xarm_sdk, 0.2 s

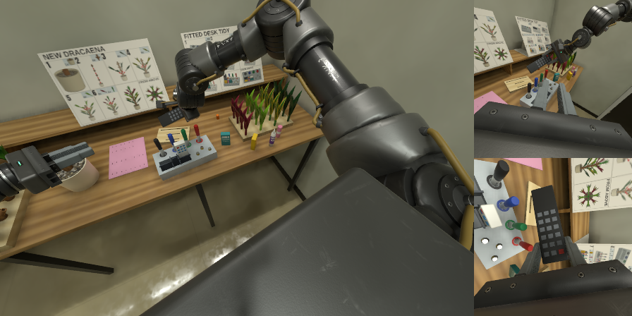R 717 -162 237, 71 0 -70, 70 3 71, 45. L 566 143 327, 34 -92 -21, -94 -35 0, 19. Base. Head -32 52. Camera 114 -39 658, 52 -33 -79, -53 -85 0
right.set_servo_cartesian([716.6, -162.4, 236.7, 134.7, 1.3, 91.2])
right.set_gripper_position(348)
left.set_servo_cartesian([566.3, 143.4, 326.7, -179.8, -77.8, -69.7])
left.set_gripper_position(144)
base.move(0.0, 0.0, 0.0)
head.move(-32.0, 51.9)

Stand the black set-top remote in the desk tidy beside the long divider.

right.set_servo_cartesian([696.9, -127.9, 252.3, 134.6, 13.0, 103.7])
right.set_gripper_position(271)
left.set_servo_cartesian([566.4, 143.4, 326.5, -179.8, -77.8, -69.7])
